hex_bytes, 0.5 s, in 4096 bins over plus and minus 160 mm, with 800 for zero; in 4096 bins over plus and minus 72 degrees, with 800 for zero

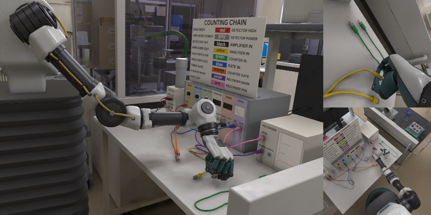R 189 451 781, -19 97 -16, 64 0 -77, 2, tips 17 33 106, 19 56 108, 7 45 62, -10 43 56, -22 42 51. Base. Camera 1266, 1 27 96, 100 -3 0

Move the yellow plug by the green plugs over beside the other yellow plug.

6896F08FB88F805A4EFFF8037E98177FB80E80D800800800800800800800800800800800800
